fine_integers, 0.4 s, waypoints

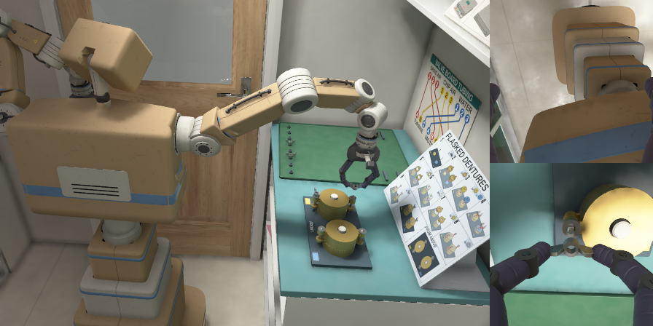R 62 -742 131, 0 0 -100, -1 100 0, 34, tips 0 -26 145, 0 25 146. L 183 129 172, 0 0 -100, 0 -100 0, 126, tips 0 75 146, 0 -74 147. Base. Camera -967 -436 895, 82 3 -57, 7 -100 4
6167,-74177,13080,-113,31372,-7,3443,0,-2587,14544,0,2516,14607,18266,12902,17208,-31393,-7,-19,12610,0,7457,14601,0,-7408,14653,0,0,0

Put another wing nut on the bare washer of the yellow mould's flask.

6457,-74109,13036,-116,31411,-30,1999,0,-1355,14187,0,613,14005,18538,12931,17156,-31388,2,19,12610,0,7458,14600,0,-7410,14652,0,0,0
